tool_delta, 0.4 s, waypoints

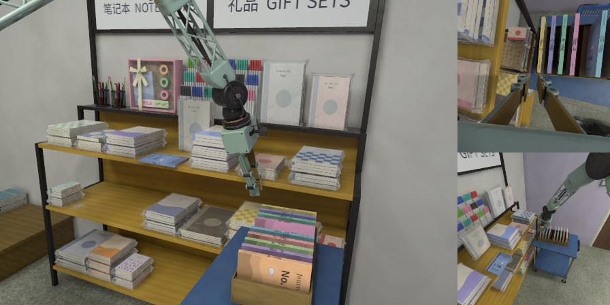R 104 395 1036, 29 94 18, -33 28 -90, 21. Base. Camera 590, 1 26 97, 100 -4 0

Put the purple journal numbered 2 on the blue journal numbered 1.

R619527522469475490500 B500500500
